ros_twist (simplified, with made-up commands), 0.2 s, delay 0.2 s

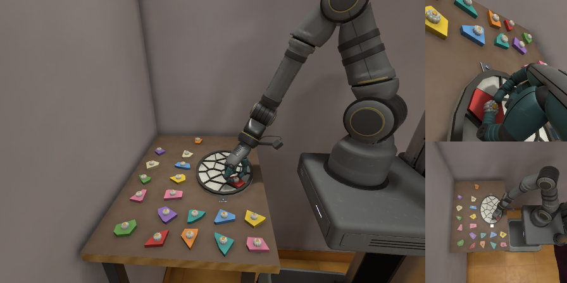R 373 -29 870, 0 0 -100, 78 62 0, 10, tips 14 22 91, 15 53 92, 6 37 57. Base. Camera 383 513 1289, 9 -88 -47, -99 -10 -1

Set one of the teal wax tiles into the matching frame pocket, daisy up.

twist: {linear: {x: 0.021, y: 0.142, z: 0.047}, angular: {x: 0.00, y: -0.01, z: 0.40}}
gripper: {position: 0.018}
thumb: {thumb_x: 0.002, thumb_y: 0.005, thumb_z: -0.001}
index: {index_x: 0.000, index_y: 0.000, index_z: 0.000}
middle: {middle_x: 0.000, middle_y: 0.000, middle_z: 0.006}
cmd_vel: {linear: {x: 0.000, y: 0.000}, angular: {z: 0.00}}
